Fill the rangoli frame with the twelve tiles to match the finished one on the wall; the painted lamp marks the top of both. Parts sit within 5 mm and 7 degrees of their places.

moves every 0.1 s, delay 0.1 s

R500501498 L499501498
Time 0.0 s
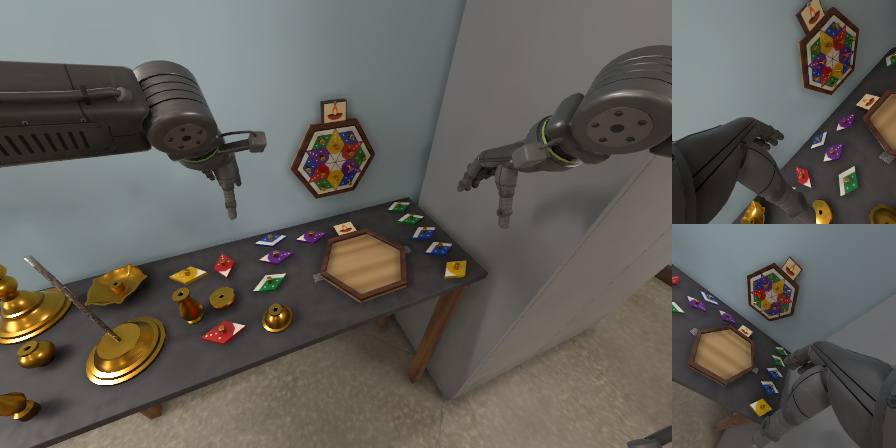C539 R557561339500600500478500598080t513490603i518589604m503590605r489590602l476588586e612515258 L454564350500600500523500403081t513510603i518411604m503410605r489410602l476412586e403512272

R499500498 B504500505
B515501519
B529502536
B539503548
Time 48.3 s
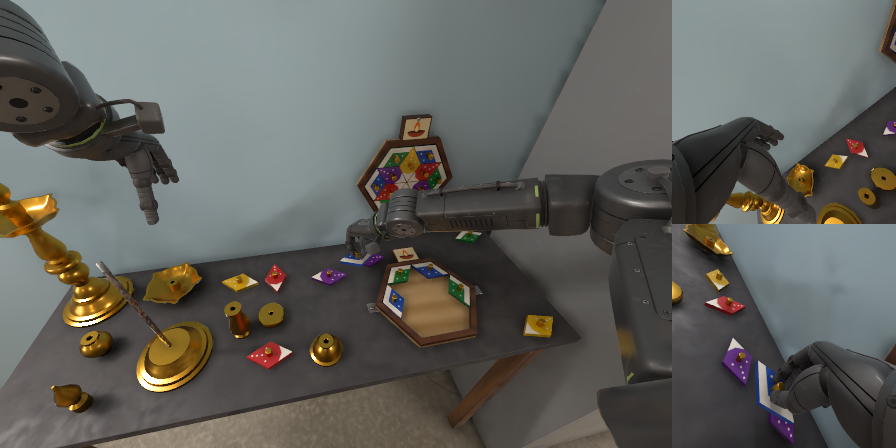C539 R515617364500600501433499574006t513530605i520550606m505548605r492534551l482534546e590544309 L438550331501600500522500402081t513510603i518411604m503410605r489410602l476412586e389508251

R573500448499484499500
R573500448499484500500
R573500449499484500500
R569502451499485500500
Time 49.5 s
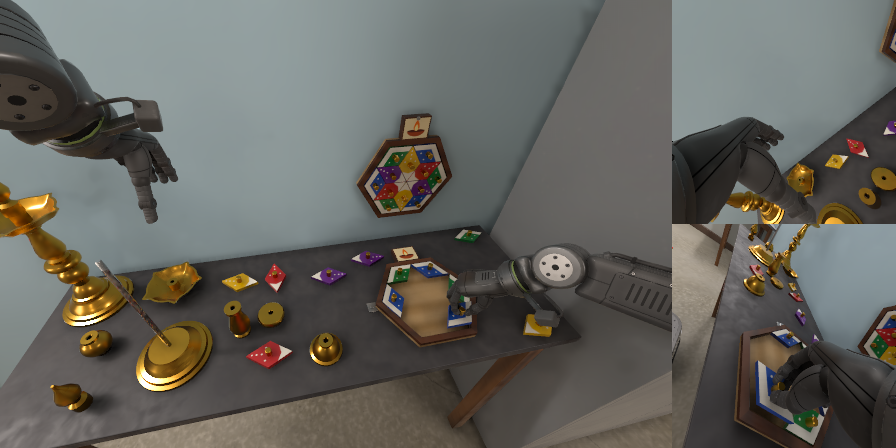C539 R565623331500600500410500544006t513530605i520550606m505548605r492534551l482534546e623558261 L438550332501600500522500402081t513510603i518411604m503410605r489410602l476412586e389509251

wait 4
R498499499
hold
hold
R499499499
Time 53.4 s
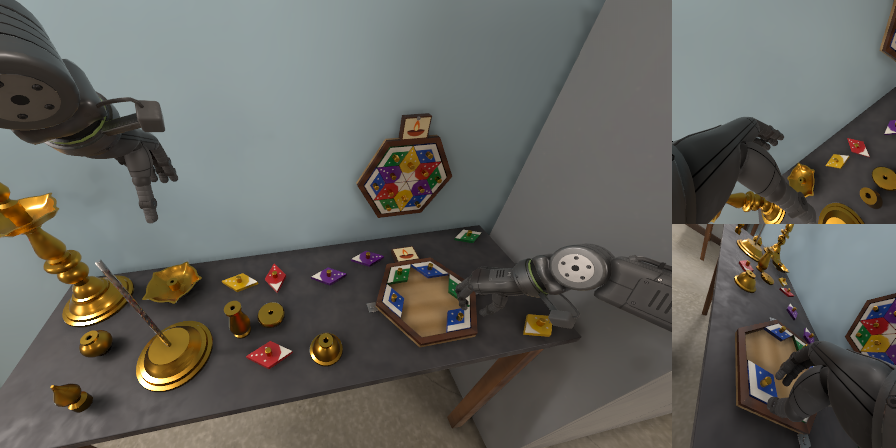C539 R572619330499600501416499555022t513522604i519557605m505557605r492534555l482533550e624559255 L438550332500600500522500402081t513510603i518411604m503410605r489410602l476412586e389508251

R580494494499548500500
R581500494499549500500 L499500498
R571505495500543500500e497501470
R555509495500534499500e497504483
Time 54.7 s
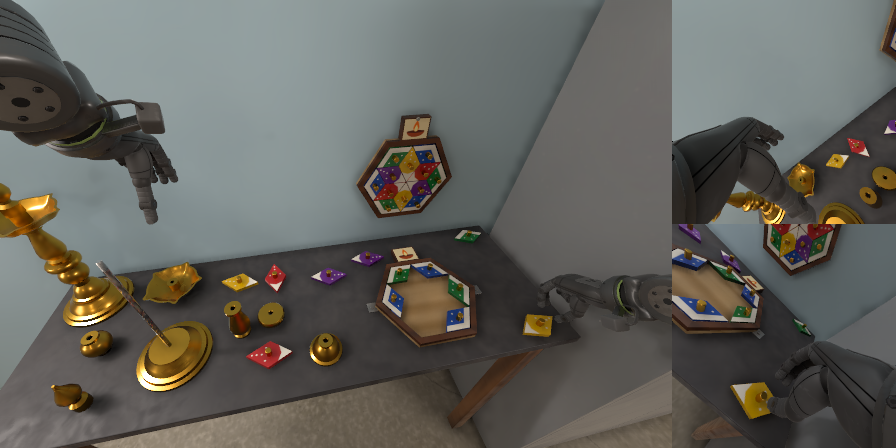C539 R608620328499600500478500597022t513522604i519557605m505557605r492534555l482533550e623561232 L438550332500600500522500402081t513510603i518411604m503410605r489410602l476412586e389508252

R499525498t500504500i500496500m500495500
R499524498t500504500i500496500m500495500
R499519498t500504500i500496500m500495500
R499512498t500504500i500496500m500495500
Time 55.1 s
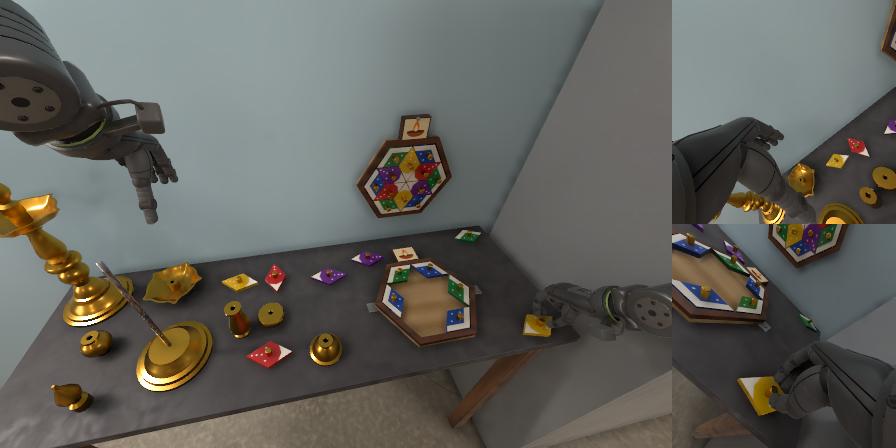C539 R608627328500600500478500597012t513527604i520552605m505551605r492534555l482533550e623561234 L438550332500600500522500402081t513510603i518411604m503410605r489410602l476412586e389508252

Rt500504500i500496500m500495500
Rt500501500i500499500m500499500
Rt500504498i500499499m500499499r500500499l500500499
Rr500500498l500500498
Rr500500497
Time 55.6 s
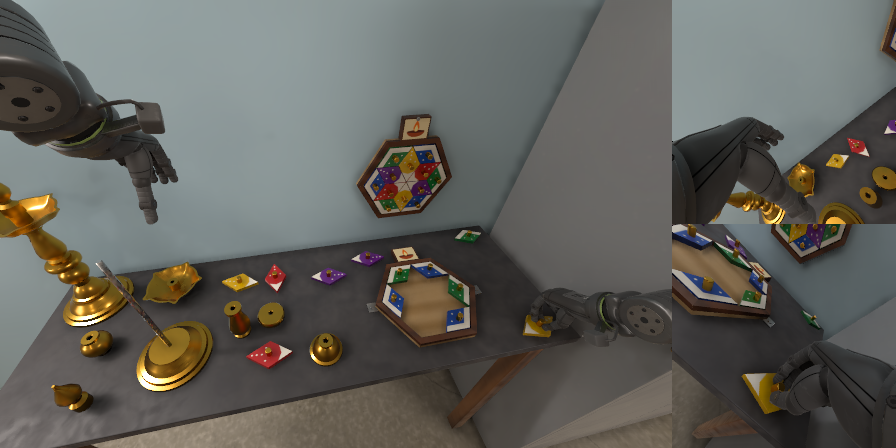C539 R608630328500600500478500597006t513530604i520550605m505548605r492534555l482533550e623561235 L438550332500600500522500402081t513510603i518411604m503410605r489410602l476412586e389508252

Rl500500498
Rl500500498
R498495499r500501499
R497487500500499500500e500503502
R491475503500495500500
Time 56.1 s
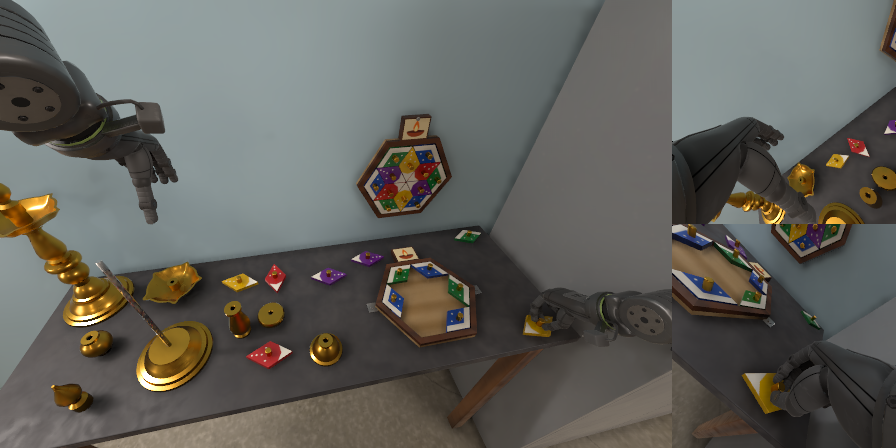C539 R608630328500600500478500597006t513530604i520550605m505548605r492534552l482533547e623561235 L438550332500600500522500402081t513510603i518411604m503410605r489410602l476412586e389508252

R480463509500488500500
R464462517500477500500
R446471526500466500500
R432484533500456500500
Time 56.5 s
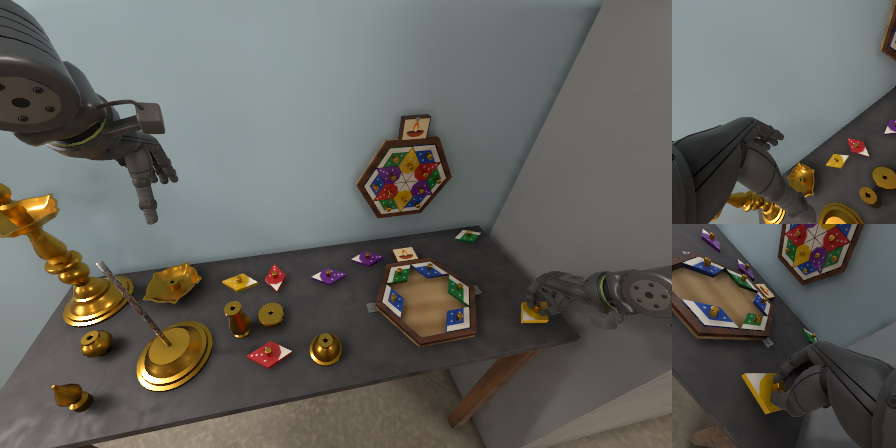C539 R601619332500600500463500593006t513530604i520550605m505548605r492534552l482533547e623561236 L438550332500600500522500402081t513510603i518411604m503410605r489410602l476412586e389508252

R423493538500450500500
R418497539500447501500
R416499540500446501500
R419500539501448501500
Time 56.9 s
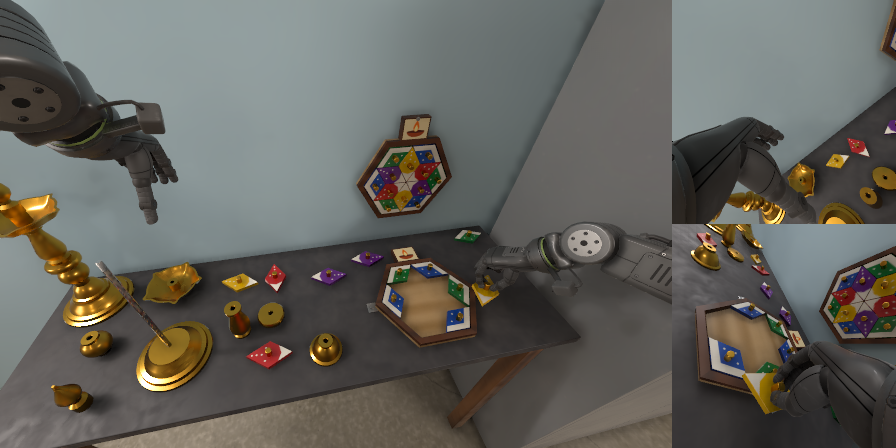C539 R578617344501600499420501560006t513530604i520550605m505548605r492534552l482533547e623557259 L438550332500600500522500402081t513510603i518411604m503410605r489410602l476412586e389508251

R425502536501452500500e453483594
R437508529501461501500e452489578
R454515520501472501500e459498558
R472519511501483501500t501503500i499498500r499500499l500501499
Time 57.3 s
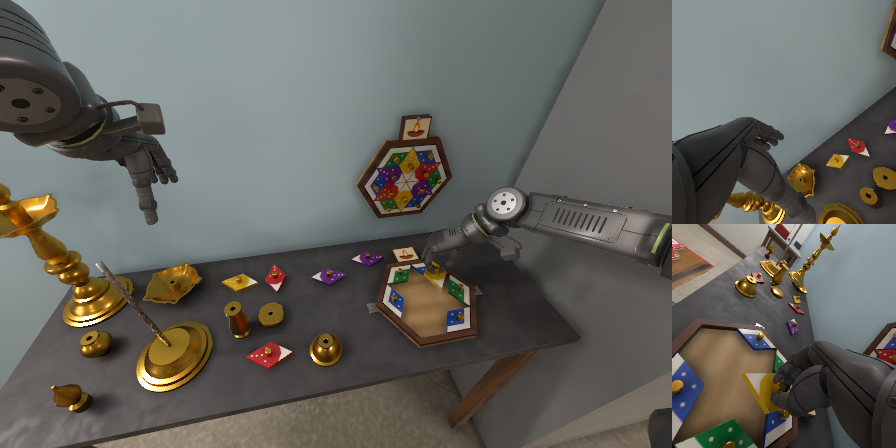C539 R555618355500600500401500513006t513530604i520550605m505548605r492534552l482533547e611551289 L438551331500600500522500402081t513510603i518411604m503410605r489410602l476412586e389508251

R486518504501491500500
R495513500
R498507499
hold
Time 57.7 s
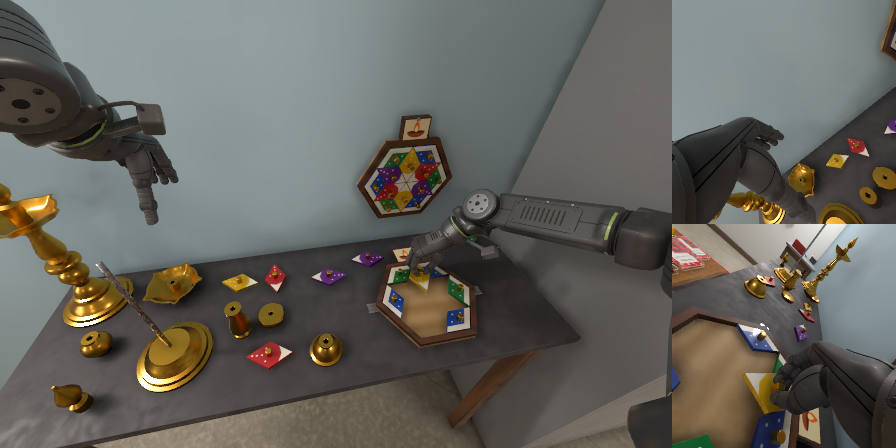C539 R550624358500600500400500501006t513530605i520550605m505548605r491534551l482534546e604552298 L438551331500600500522500402081t513510603i518411604m503410605r489410602l476412586e389508251

hold
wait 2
R500500498
R500502498500498500500
R500505498
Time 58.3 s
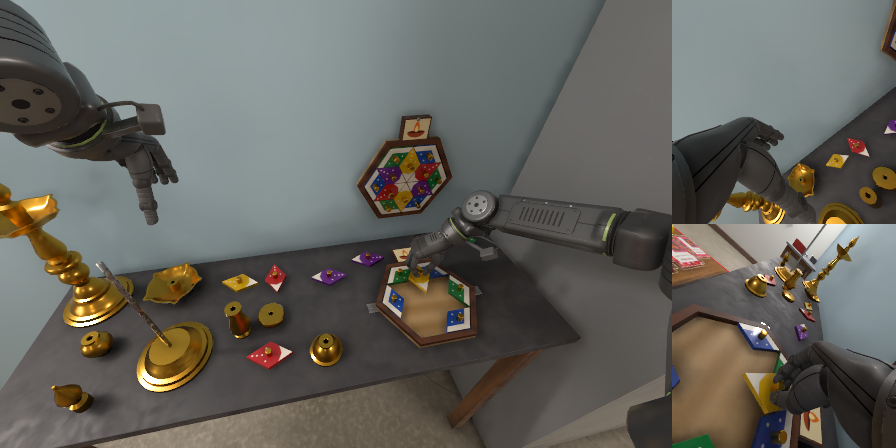C539 R550625358500600500400500501006t513530605i520550605m505548605r491534551l482534546e604553298 L438551331500600500522500402081t513510603i518411604m503410605r489410602l476412586e389508251

R499506499500497500500
R499507500
R499507500
R499506500t500501500i500499500m500499500
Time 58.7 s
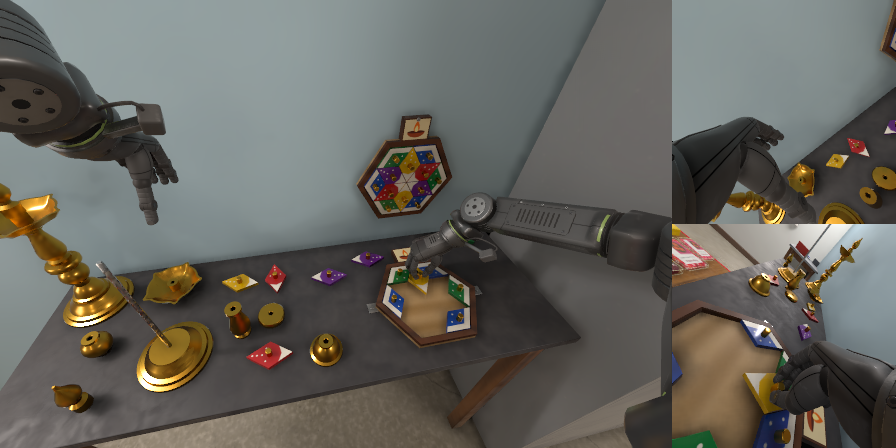C539 R550627358500600500400500499006t513530605i520550605m505548605r491534551l482534546e603554299 L438551331500600500522500402081t513510603i518411604m503410605r489410602l476412586e389508251

Rt499500500i500499500m500499500
Rt500499500i500501500m500501500
Rt500498500i500502500m500502500
Rt500498500i500503500m500503500
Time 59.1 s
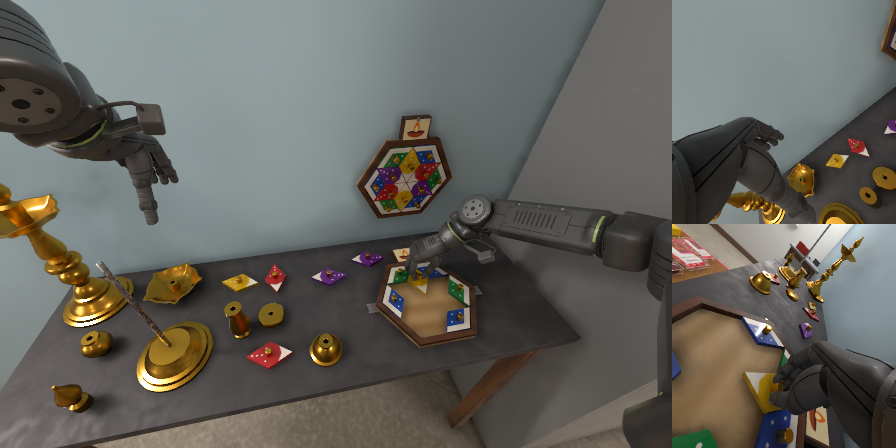C539 R550628358500600500400500499008t513528605i520551606m505548605r491534551l482534546e603554299 L438551331500600500522500402081t513510603i518411604m503410605r489410602l476412586e389508251

Rt500497500i500503500m500504500
Rt500494500i500505500m500507500r500500502l500500501
Rl501499502
Rl501499503
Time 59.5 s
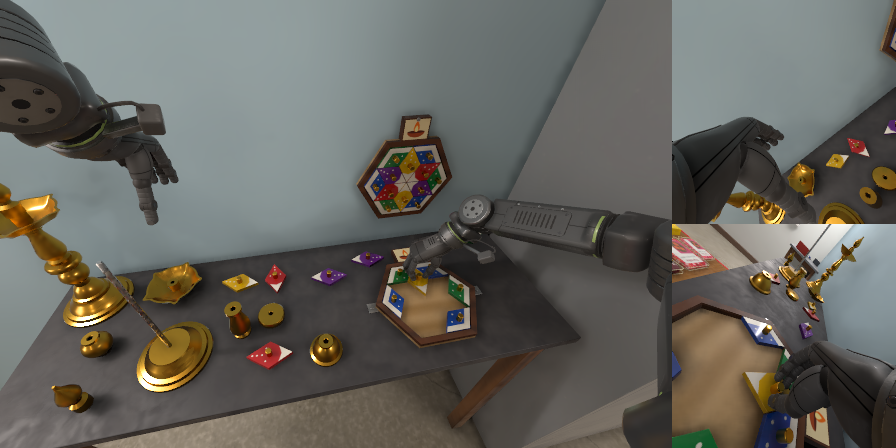C539 R550628358500600500400500499018t513524605i520555606m505554605r491534552l481534546e603554299 L438551331500600500522500402081t513510603i518411604m503410605r489410602l476412586e389508251

Rr500500502
hold
Rr500500502l500500502
hold
Rl500500501
Rr500499501
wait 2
R498491498
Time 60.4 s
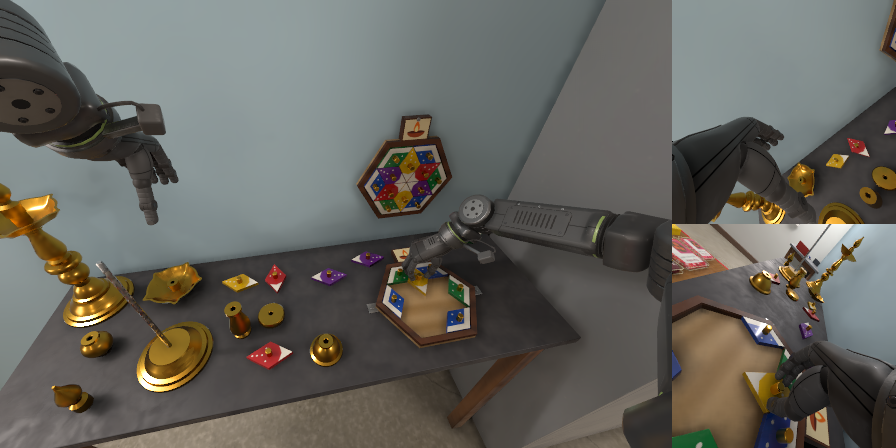C539 R550628358500600500400500499022t513522605i520557606m505556605r491534556l482533550e603554299 L438551331500600500522500402081t513510603i518411604m503410605r489410602l476412586e389508251

R494481498
R482469499499501500500
R467463499499503500500e490485509 L499500498500499500500
R445470500499505500500e480485518
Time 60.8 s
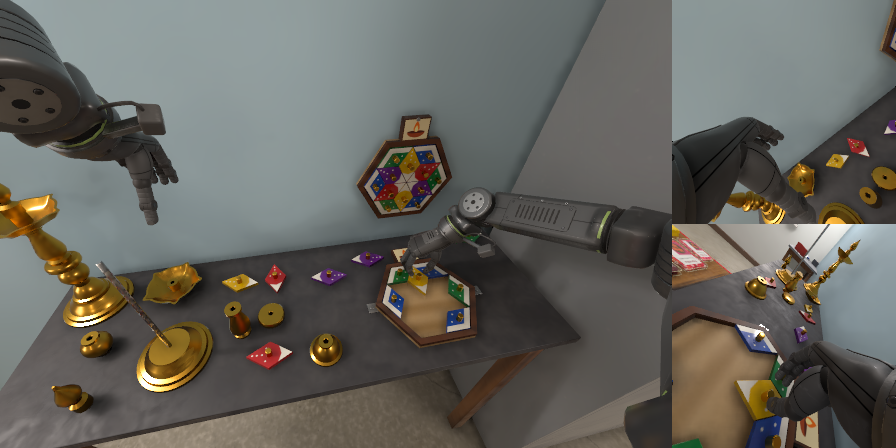C539 R547622358500600500400500499022t513522605i520557606m505556605r491533556l482533550e603553299 L438551331500600500522500402081t513510603i518411604m503410605r489410602l476412586e389508251

R428481500500507500500e469487527
R414492500500509500500e458488533
R408497500501510500500e449490536
R405499500501510500500e439490537 L499500498
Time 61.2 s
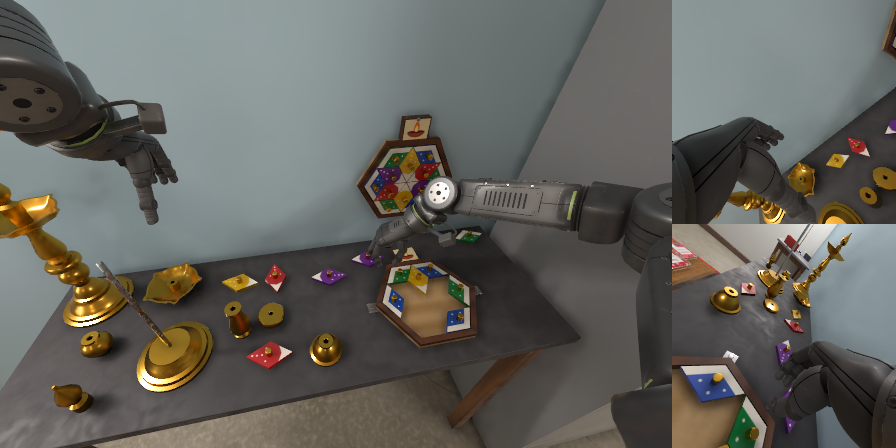C539 R525616359501600499400501507022t513522605i520557606m505556605r491533556l482533550e596548305 L438551331500600500523500403081t513510603i518411604m503410605r489410602l476412586e389508251

R404499500501510501500e433490534
R403499500501509501500e424490531
R404500500501509501500e421493525
R406501499500509501500e417496519
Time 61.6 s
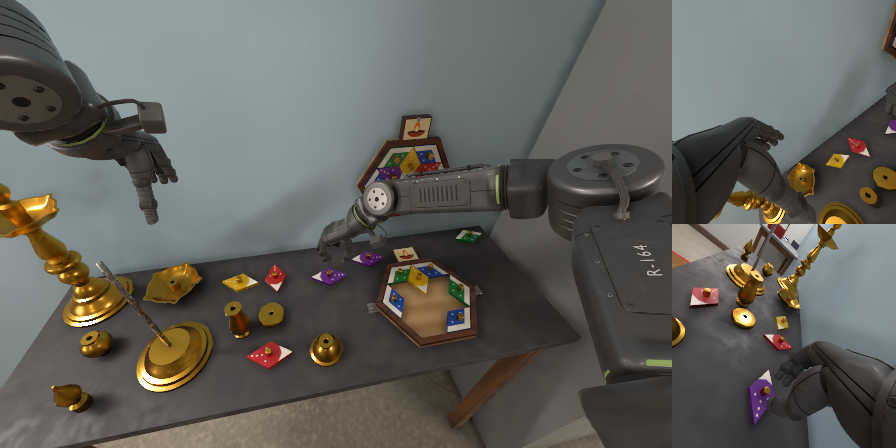C539 R495616360501600499402501518022t513522605i520557606m505556605r491533556l482533550e576542317 L438550331500600500523500403081t513510603i518411604m503410605r489410602l476412586e390508251

R411502499501509501500
R424505499501508501500
R441508499501506501500
R462509499501504501500
